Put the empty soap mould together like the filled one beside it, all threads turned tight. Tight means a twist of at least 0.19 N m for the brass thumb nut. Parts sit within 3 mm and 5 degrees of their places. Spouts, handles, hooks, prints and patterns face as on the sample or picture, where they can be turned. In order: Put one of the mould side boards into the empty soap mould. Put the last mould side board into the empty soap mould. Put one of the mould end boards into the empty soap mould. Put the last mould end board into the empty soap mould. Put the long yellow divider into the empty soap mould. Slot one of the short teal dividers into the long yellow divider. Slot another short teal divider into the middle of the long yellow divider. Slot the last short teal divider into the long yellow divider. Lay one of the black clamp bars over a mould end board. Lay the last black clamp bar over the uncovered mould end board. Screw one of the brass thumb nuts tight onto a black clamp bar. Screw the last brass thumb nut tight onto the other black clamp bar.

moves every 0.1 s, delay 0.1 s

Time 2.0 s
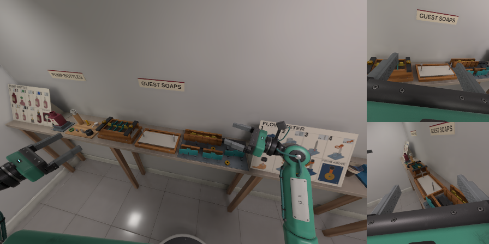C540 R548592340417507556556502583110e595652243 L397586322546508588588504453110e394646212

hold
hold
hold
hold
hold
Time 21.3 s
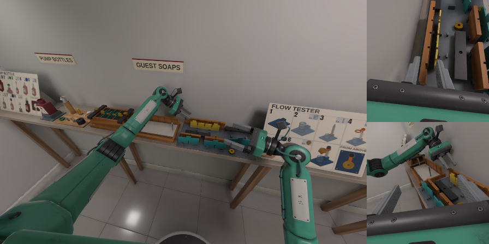C540 R547592340417507556556502583110e593652242 L511616395577564492477516404031e422606323

hold
hold
L500503499500501499500
L500507499
L500512500
L500514500
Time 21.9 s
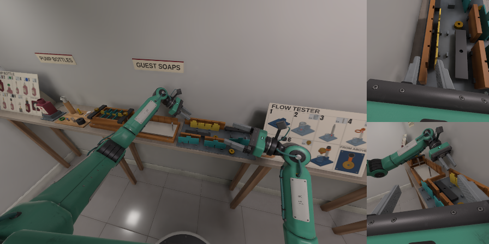C540 R547592340417507556556502583110e593652243 L510617395577563491476516404031e422607323

L500511499
L500506499
hold
hold
L499499499500500500469
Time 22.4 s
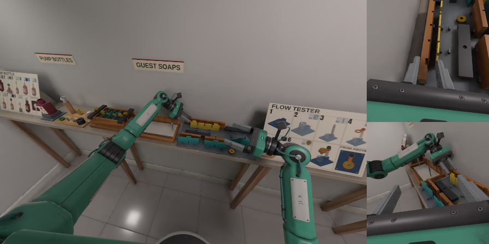C540 R547592340417507556556502583110e593652242 L511622396577563491476516404031e422608322

hold
hold
hold
hold
hold
L500494498
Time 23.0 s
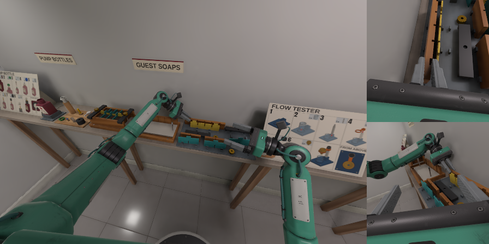C540 R547592340417507556556502583110e593652242 L511622396577563491476516404013e422608322

L499488498
L499477498
L500469499e504489506
L500462499e505487507
L500461499500500499500
